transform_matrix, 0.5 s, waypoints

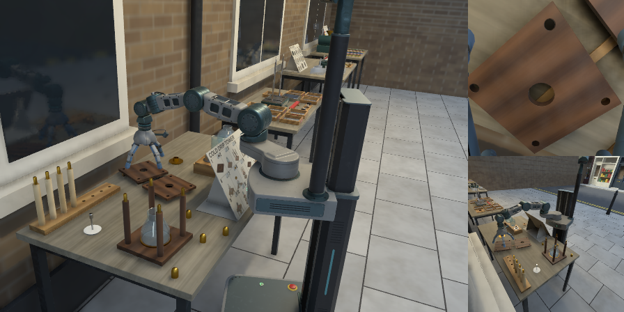R 682 -302 80, 1 0 -100, 56 83 1, 160, tips 0 -103 152, 102 0 152, 0 103 152, -103 0 153. Base. Camera 148 1345 835, 6 -92 -39, -99 -9 6
matrix: -0.828 0.560 0.009 0.682 0.560 0.828 0.001 -0.302 -0.006 0.006 -1.000 0.080; gripper: 0.160; thumb: 0.000 -0.103 0.152; index: 0.102 0.000 0.152; middle: 0.000 0.103 0.152; ring: -0.103 0.000 0.153
base: 0.000 0.000 0.000

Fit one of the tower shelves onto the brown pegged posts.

matrix: -0.771 0.637 0.022 0.690 0.637 0.771 -0.010 -0.307 -0.023 0.006 -1.000 0.025; middle: 0.000 0.102 0.152; ring: -0.102 0.000 0.152
base: 0.000 0.000 0.001
